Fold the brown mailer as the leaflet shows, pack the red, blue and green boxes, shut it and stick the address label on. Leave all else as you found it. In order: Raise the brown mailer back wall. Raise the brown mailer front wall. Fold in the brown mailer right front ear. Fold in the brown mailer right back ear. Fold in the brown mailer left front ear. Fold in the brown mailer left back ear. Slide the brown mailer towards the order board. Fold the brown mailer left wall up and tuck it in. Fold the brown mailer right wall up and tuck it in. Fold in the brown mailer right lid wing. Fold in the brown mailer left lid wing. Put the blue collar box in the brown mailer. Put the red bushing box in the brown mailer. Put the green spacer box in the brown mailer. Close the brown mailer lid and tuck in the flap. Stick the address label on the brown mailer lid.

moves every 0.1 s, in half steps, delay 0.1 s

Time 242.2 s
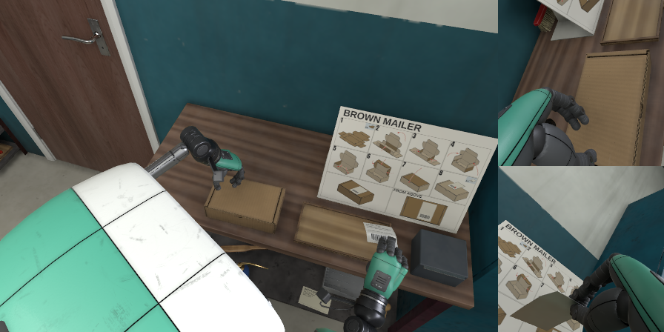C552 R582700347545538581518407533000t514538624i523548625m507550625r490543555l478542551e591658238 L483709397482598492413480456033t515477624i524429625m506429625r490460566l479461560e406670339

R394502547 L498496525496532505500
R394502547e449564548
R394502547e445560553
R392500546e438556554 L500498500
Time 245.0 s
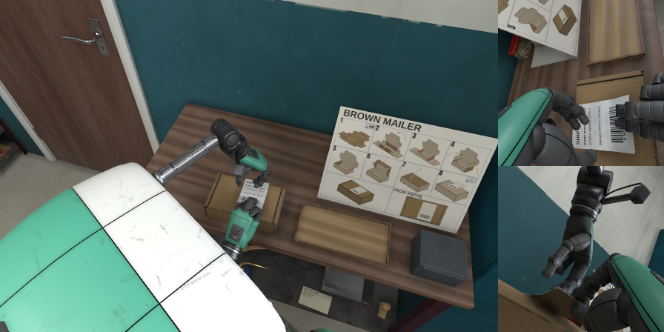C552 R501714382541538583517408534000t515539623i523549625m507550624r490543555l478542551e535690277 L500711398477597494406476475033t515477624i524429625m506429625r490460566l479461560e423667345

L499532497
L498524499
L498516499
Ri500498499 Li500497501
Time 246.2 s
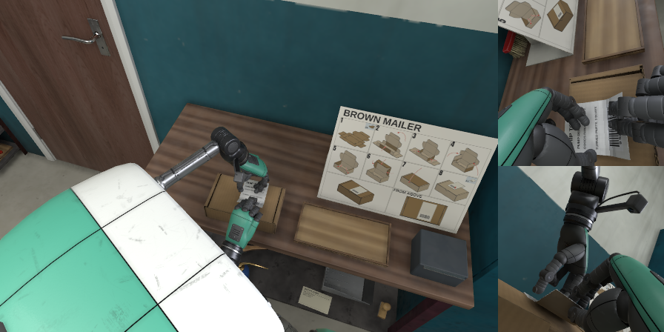C552 R501715382541538583517408534002t515533624i523549625m506551624r490543555l478542551e535690277 L500717398478597494406477475032t514478624i524431625m506429625r490460566l479461560e423668343

Rt499495500i500513501m500511501r500498504l500499503 Li500491501
Rt499494499 Li500490501
Rt500495499i500507498r500498507l501498506
Rt500497499i501504499r500500504l501499503 Li501490501
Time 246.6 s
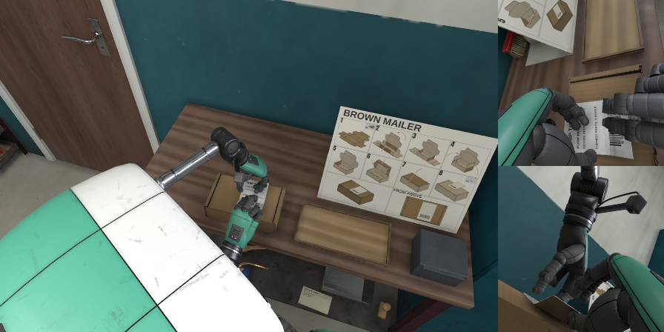C552 R501714382541538583517408534020t515526624i523561626m506562625r490541559l478541553e535690277 L500717398478597494406477475032t514478624i523431625m506429625r490460566l479461560e423668343

Rm500501500r500500504l500500503 Lm500499501
Rl500500502 Li501489501
Rt501502500r500500502
Rr500500502
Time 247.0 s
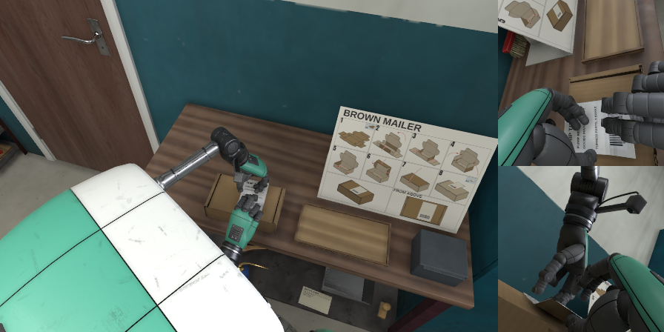C552 R501714382541538583517408534025t514523624i524563625m506563625r490541564l478540558e535690277 L500717398478597494406477475033t514478624i523429625m507429625r490460566l479461560e423668343

Rt501503500l501500501
Rr500499501
Rt501503500 Li501490502
Rl500499501
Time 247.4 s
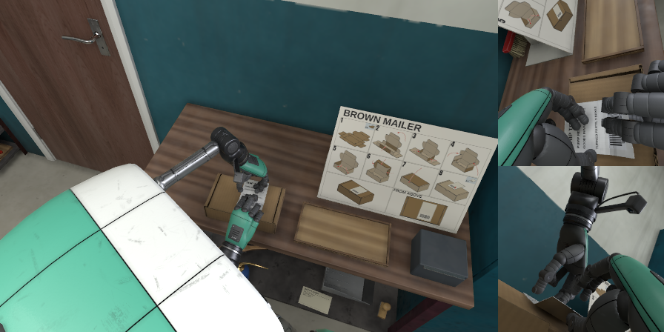C552 R501714382541538583517408534023t515525624i524563626m506563625r490540566l479540559e535690277 L500717398478597494406477475033t514478624i523429625m507429625r490460566l479461560e423668343

R499500497 Lm499498501
R497500490
R496500482t500502500
R496498475
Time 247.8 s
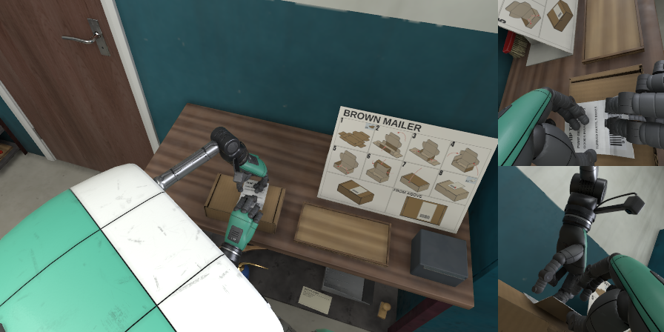C552 R501714381541538583517408534021t515527624i524563626m506563625r490540566l478539560e535690277 L500717398478597494406477475033t515478624i524429626m506429626r490460566l479461560e423668343

R510492467t500502500 Lm500499500
R534482453t500502500e556504463
R560472441e583498451 Li502490500m501499500
R577466438500498500500
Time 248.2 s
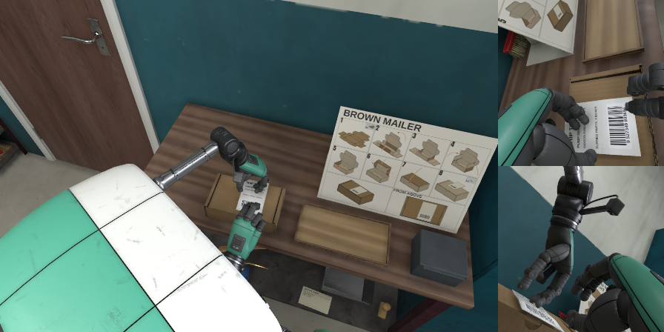C552 R504712372541538583517408534019t516529624i524563626m506563625r490540566l478539560e540691271 L500717398478597494406478475034t515478624i524429626m506428625r490460566l479461560e423668343

R588462444497496501500 L496510492m501500500
R596462452493490502500 L494510481i501491501
R601464455490486505500 L492510469
R600464457490484505500 L489512464i501495501
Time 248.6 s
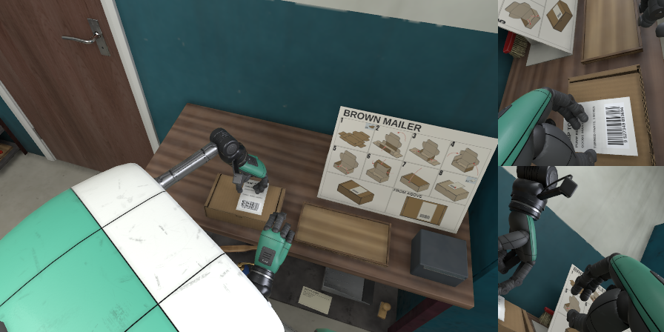C552 R522704361536542583516409539018t516530624i524563626m506563625r490540566l478539560e561687259 L499717396478598495406478475036t514478624i524425625m507428625r490460566l479461560e422669343

R600466457490484505500 L488514462
R602466458488484504500 L488514462i502497501
R580472467490488503500e579408458 L488514462i502498501
R540484484496494501500 L488512464i502500501
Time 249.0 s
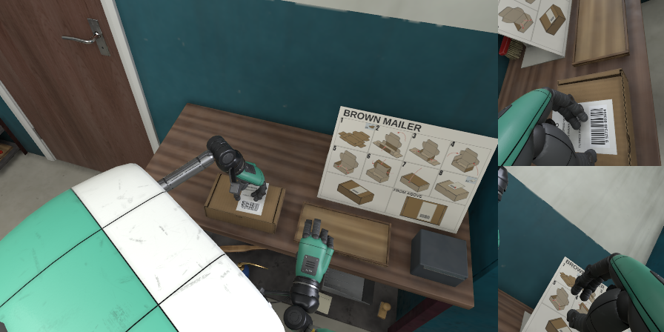C552 R542698352524550583514413548018t515530624i524563626m506563625r490540566l478539560e583671245 L498717390479598495406478475036t514478624i524424626m507428625r490460566l479461560e417672340

R510496497 L487512466
L487512466i501501501
L487512466
L488512464i500501500
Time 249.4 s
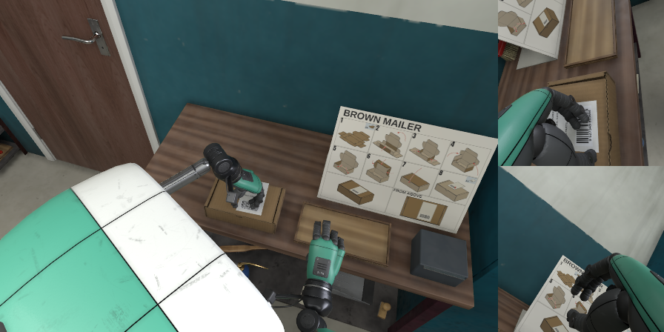C552 R544696351523551583514414549018t515530624i524563626m506563625r490540566l478539560e588664243 L496717384479598495406478475035t514478624i524427626m507428625r490460566l479461560e413673338

L492510480
L499510508
L506508532
L507506545m499500500
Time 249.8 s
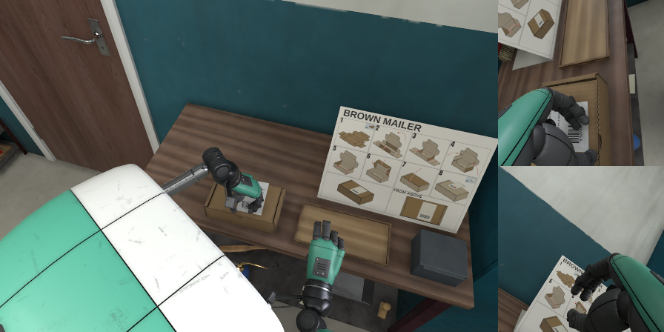C552 R544696350523550583514414549018t515530624i524563626m506563625r490540566l478539560e588664243 L496718382478597495406477475032t515478624i524431625m507429625r490460566l479461560e412674336

L510504548
L510504548i500495501
L510504548i500494501
L509502546i500493501m500498501
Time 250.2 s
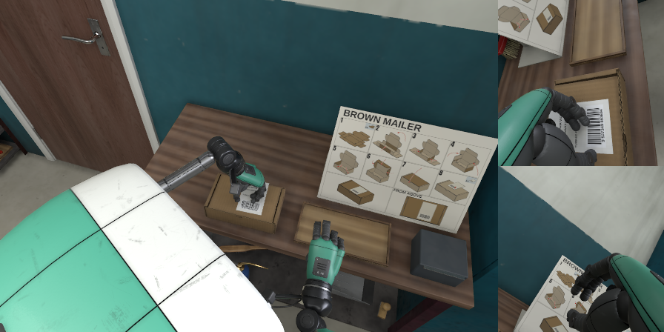C552 R544696351523550583514414549018t515530624i524563626m506563625r490540566l478539560e588664243 L498718391478597494406477475031t515478624i524432625m506430625r490460566l479461560e418672340

L509502546
L509504546i500492501
L505492538
L499470521m501498501
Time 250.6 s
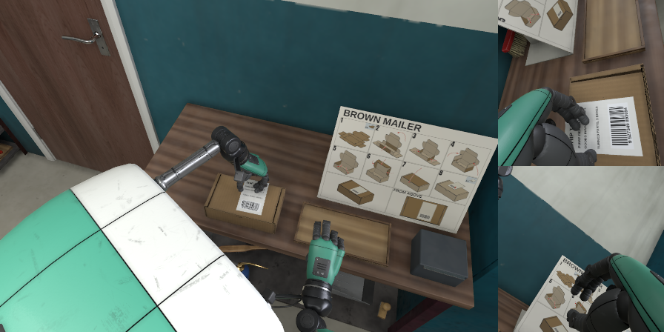C552 R544696351523550583514414549018t515530624i524563626m506563625r490540566l478539560e588664243 L500717399478597494406477475033t515478624i524430625m506429625r490460566l479461560e424668343

L473452503503496499500i500496500
L434446487505492493500i500503499m500500499e418502492
L401454479503490491500i500505499m500501499
L390458475501488490500
